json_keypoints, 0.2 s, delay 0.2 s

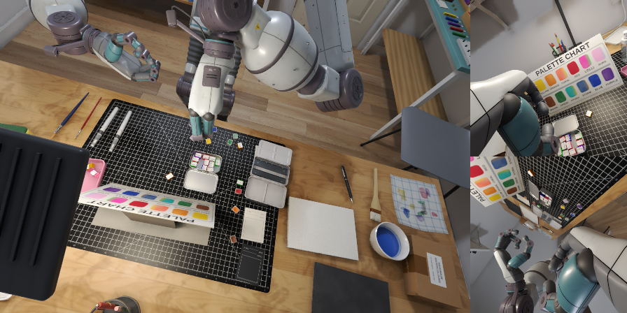R 504 -65 248, 7 77 64, 7 64 -77, 8, tips 24 38 133, 26 79 135, 9 54 93. L 630 105 188, 4 0 -100, -98 -19 -4, 9, tips 24 -38 133, 26 -79 135, 9 -55 93. Base. Camera 948 177 654, -49 5 -87, -21 96 17
{"right": {"points": [495.0, -157.1, 171.1, 502.6, -74.1, 258.6, 504.6, -56.4, 237.1], "thumb": [23.8, 37.9, 132.9], "index": [26.2, 78.6, 135.5], "middle": [9.0, 53.9, 93.0]}, "left": {"points": [625.8, 105.0, 307.9, 616.2, 102.1, 187.4, 644.6, 107.6, 188.5], "thumb": [23.9, -37.6, 132.9], "index": [26.2, -79.0, 135.0], "middle": [8.8, -54.8, 93.2]}, "base": [0.0, 0.0, 0.000]}

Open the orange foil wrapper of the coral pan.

{"right": {"points": [495.1, -157.6, 171.0, 502.7, -74.6, 258.5, 504.7, -56.6, 236.7], "thumb": [23.7, 38.0, 132.9], "index": [25.8, 78.1, 135.4], "middle": [9.0, 53.9, 93.1]}, "left": {"points": [653.9, 79.8, 256.3, 645.5, 74.7, 135.8, 671.0, 88.2, 136.9], "thumb": [23.8, -36.9, 132.5], "index": [26.2, -78.9, 135.2], "middle": [8.8, -54.8, 93.3]}, "base": [0.0, 0.1, 0.000]}
